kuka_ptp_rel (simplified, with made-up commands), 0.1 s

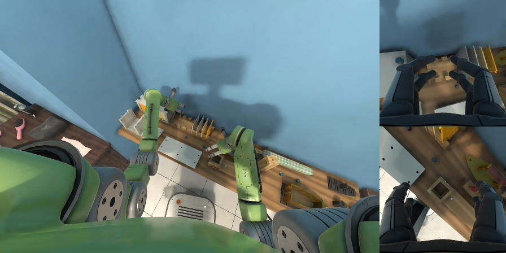R joints -11 -52 79 81 146 116 -146, 411 -109 990, 22 13 -97, 50 -87 0, 126, tips 18 -74 147, 18 74 147, -18 74 147, -18 -74 147. L joints 8 3 38 71 58 -101 91, 647 168 1022, 50 -38 -78, -47 -87 12, 28, tips 18 22 146, 18 -22 147, -18 -22 147, -18 22 146. Torso joints 818. Base. Camera 103 12 1652, 54 9 -84, 17 -99 0

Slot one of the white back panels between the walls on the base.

R: PTP_REL {A1 0.00, A2 -0.07, A3 0.00, A4 0.08, A5 0.01, A6 -0.01, A7 0.00}
L: PTP_REL {A1 0.00, A2 -0.06, A3 0.04, A4 0.06, A5 0.01, A6 -0.03, A7 0.03}
L: GRIP(28.5)
SET_base({forward 0.5, left 0.6, turn_left -0.12})
